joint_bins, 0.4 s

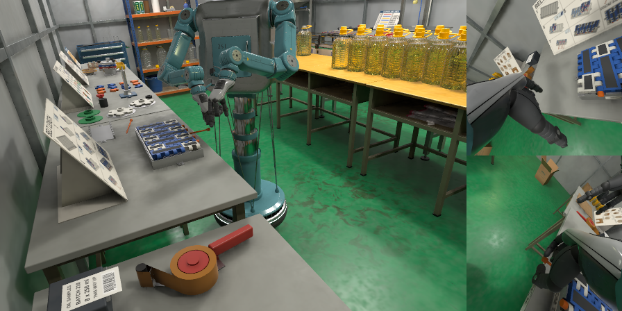R joints 40 15 -57 94 32 -74 13, 439 -8 903, -10 -11 -99, 71 69 -14, 10, tips 18 29 106, 18 66 107, 6 43 74. L joints 50 13 -38 80 18 -78 29, 603 120 996, 0 0 -100, -100 9 0, 72, tips 16 12 123, 15 -105 124, 7 -43 74. Torso joints 406. Base. Camera 1590 566 1365, -83 -34 -43, -34 94 -8

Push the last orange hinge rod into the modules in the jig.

125 126 126 120 127 134 126 29 128 128 128 128 128 128 128 128 128 128 128 128 128 128 128 128 190 128 128 128 128 128 128 128 128 128 128 128 128 128
